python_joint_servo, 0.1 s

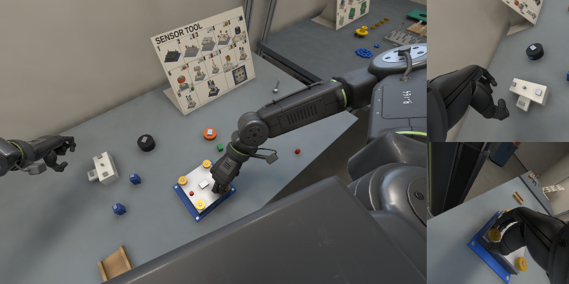R joints 89 61 -123 134 96 -40 -55, 271 -133 62, 1 -1 -100, -41 91 -1, 31, tips 13 18 104, 21 62 106, 6 62 106, -8 35 48, -18 35 44. L joints 107 69 -125 118 63 -38 38, 491 257 132, 0 0 -100, -92 40 0, 20, tips 14 -17 90, 14 -62 92, 5 -36 62, -9 -34 55, -18 -32 50. Torso joints 747. Base. Head -23 57. Camera 117 -27 583, 50 -21 -84, -39 -92 0
right.servo_j([1.546, 1.065, -2.143, 2.339, 1.669, -0.701, -0.962])
right.gripper.move(0.031)
right.move_thumb(0.013, 0.018, 0.104)
right.move_index(0.021, 0.062, 0.106)
right.move_middle(0.006, 0.062, 0.106)
right.move_ring(-0.008, 0.035, 0.048)
right.move_little(-0.018, 0.035, 0.044)
left.servo_j([1.863, 1.213, -2.180, 2.062, 1.092, -0.666, 0.670])
left.gripper.move(0.020)
left.move_thumb(0.014, -0.017, 0.090)
left.move_index(0.014, -0.062, 0.092)
left.move_middle(0.005, -0.036, 0.062)
left.move_ring(-0.009, -0.034, 0.055)
left.move_little(-0.018, -0.032, 0.050)
torso.move(0.747)
base.move(0.000, 0.000, 0.000)
head.move(-0.399, 0.998)

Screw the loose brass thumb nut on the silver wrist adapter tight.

right.servo_j([1.535, 0.871, -2.071, 2.201, 1.923, -1.007, -1.508])
right.gripper.move(0.034)
right.move_thumb(0.012, 0.016, 0.104)
right.move_index(0.020, 0.063, 0.105)
right.move_middle(0.006, 0.063, 0.105)
right.move_ring(-0.008, 0.034, 0.052)
right.move_little(-0.018, 0.034, 0.046)
left.servo_j([1.864, 1.214, -2.180, 2.063, 1.092, -0.665, 0.669])
left.move_thumb(0.014, -0.016, 0.091)
left.move_index(0.015, -0.062, 0.091)
left.move_little(-0.017, -0.032, 0.049)
